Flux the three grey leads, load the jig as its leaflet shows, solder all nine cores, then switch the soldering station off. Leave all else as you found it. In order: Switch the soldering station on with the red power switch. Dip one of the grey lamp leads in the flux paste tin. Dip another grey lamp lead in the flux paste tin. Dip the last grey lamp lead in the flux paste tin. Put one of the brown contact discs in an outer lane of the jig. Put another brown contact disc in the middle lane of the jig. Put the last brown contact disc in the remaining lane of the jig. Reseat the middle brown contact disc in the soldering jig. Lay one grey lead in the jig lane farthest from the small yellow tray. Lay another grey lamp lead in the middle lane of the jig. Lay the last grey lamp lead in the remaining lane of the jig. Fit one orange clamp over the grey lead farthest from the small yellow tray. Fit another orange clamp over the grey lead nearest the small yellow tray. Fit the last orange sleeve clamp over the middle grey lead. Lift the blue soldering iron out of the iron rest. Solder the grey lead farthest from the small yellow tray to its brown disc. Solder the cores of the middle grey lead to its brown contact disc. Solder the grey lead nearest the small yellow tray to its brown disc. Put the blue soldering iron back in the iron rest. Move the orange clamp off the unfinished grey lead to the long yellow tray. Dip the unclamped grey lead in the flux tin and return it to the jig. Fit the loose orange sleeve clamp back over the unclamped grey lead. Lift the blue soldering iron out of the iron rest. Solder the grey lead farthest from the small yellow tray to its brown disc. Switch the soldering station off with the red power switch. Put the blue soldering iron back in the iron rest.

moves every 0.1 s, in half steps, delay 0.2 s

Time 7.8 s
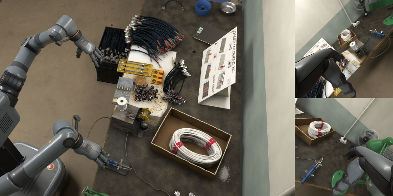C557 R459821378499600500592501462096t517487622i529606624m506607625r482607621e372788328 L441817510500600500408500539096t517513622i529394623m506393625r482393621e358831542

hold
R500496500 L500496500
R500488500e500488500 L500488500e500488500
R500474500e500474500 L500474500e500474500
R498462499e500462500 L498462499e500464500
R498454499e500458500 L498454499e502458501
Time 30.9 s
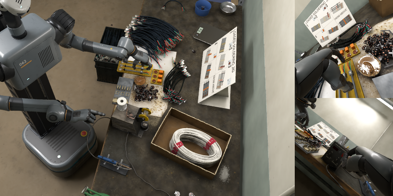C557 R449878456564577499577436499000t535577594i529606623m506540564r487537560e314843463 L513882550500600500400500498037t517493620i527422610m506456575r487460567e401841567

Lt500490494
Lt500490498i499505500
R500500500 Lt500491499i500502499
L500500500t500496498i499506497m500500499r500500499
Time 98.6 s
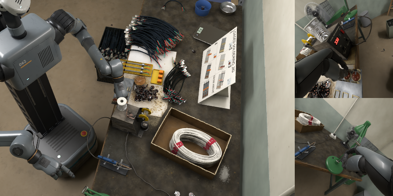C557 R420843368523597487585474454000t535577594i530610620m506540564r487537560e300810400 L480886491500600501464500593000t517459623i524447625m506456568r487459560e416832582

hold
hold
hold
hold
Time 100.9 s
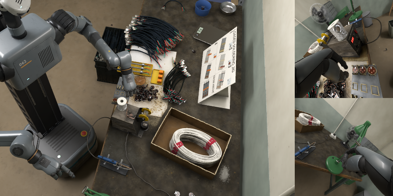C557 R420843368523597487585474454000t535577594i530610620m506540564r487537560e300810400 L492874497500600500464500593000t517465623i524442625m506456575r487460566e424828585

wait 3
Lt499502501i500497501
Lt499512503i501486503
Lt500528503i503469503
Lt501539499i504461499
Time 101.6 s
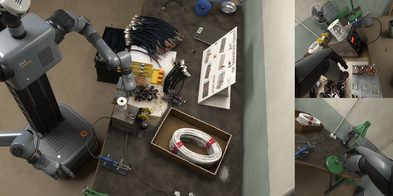C557 R420843368523597487585474454000t535577594i530610620m506540564r487537560e300810400 L492874497500600500464500593000t517465623i525441625m506456575r487460566e424828585

Lt501536496i503468496
hold
hold
hold
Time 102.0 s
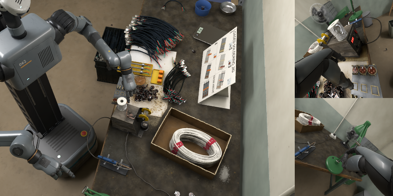C557 R420843368523597487585474454000t535577594i530610620m506540564r487537560e300810400 L492874497500600500464500593062t517507624i529399625m506456575r487460566e424828585

hold
L504502514500490500500t500496501i500505500
L512504529500480500500t500490502i499511501
L516506543500472500500t500489501i499510500
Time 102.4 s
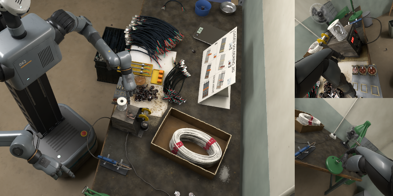C557 R420843368523597487585474454000t535577594i530610620m506540564r487537560e300810400 L492874497500600500464500593069t517513622i529397624m506456575r487460566e423828585

L520506552500466500500t499488499i499507499
L519506554500464500500t500489493i500507493
L521506555500464500500t500488487i499510487
L520508556500464500500t500488486i499511485
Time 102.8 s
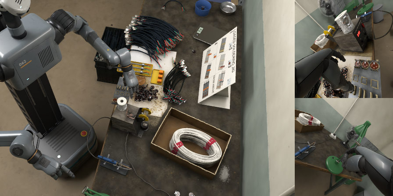C557 R420843368523597487585474454000t535577594i530610620m506540564r487537560e300810400 L496875506500600500444500583048t517498623i528410625m506456575r487460566e415829585

L520508556500464500500t500489490i499510490
L521508555502464499500t500489496i499510496
L521508555502464499500t500490499i499510499
L521506555500462500500t500491500i499505500
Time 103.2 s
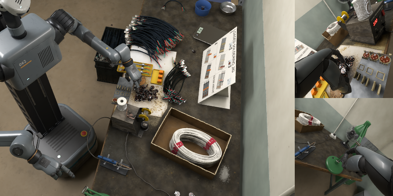C557 R420843368523597487585474454000t535577594i530610620m506540564r487537560e300810400 L500877518500600499424500565025t517483608i527425610m506456575r487460566e407831583

L519506554500462500500t500499500i499505500
L519508554502464501500
L521508555502464501500t500501500
L522508553500464500500t500498500
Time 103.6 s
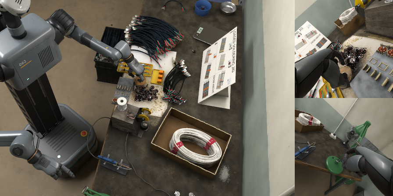C557 R420843368523597487585474454000t535577594i530610620m506540564r487537560e300810400 L505878530500600500409500542013t517475608i526433609m506456575r487460566e402833579

L522506553501464498500t500496500
L520508552502464499500t500499499i500503499m500500499
L520510552502466501500t500499500i500501500m500499500
L516512543500472500500t500499499i500502499m500500499
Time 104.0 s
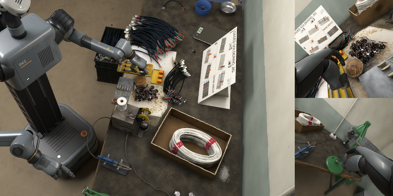C557 R420843368523597487585474454000t535577594i530610620m506540564r487537560e300810400 L510880541500600499401500516011t517473608i526435609m506456575r487460566e401837574

L512512529500480500500t500499500i500499500m500500501
L506508514
L501504504
hold
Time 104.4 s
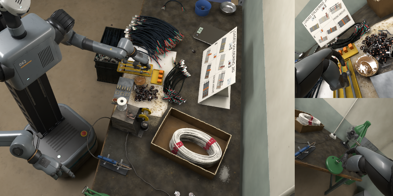C557 R420843368523597487585474454000t535577594i530610620m506540564r487537560e300810400 L513882549499600499400499497009t517472608i525436609m506456575r487460566e402839571

hold
hold
L499516502501498498500
L498532501
L498534499
